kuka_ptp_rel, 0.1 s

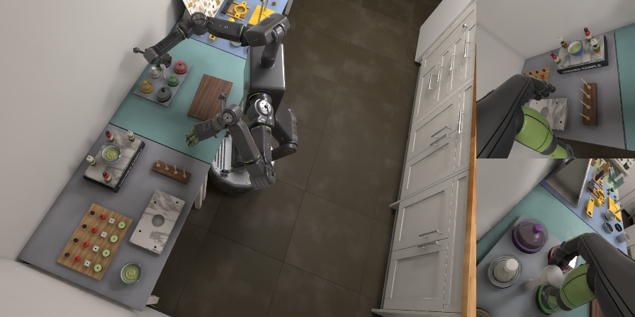R joints 91 15 -108 59 83 -108 153, 554 -206 123, 0 0 -100, -35 -94 0, 29, tips 15 24 124, 24 68 125, 6 68 125, -10 42 56, -22 42 51. L joints 109 94 -57 133 -84 104 -131, 293 369 386, 0 -1 -100, -98 -19 0, 96, tips 15 12 123, 21 -106 124, 4 -106 125, -13 -107 122, -28 -104 102. Torso joints 433. Base. Camera 278 1006 1593, -11 -41 -91, -99 -2 12

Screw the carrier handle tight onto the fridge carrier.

R: PTP_REL {A1 0.83, A2 1.81, A3 -0.69, A4 5.01, A5 -2.56, A6 1.99, A7 -3.39}
R: GRIP(34.9)
R: SET_thumb({thumb_x 0.2, thumb_y -2.9, thumb_z 0.2})
R: SET_index({index_x -0.1, index_y 2.8, index_z 0.0})
R: SET_middle({middle_x 0.0, middle_y 2.6, middle_z 0.0})
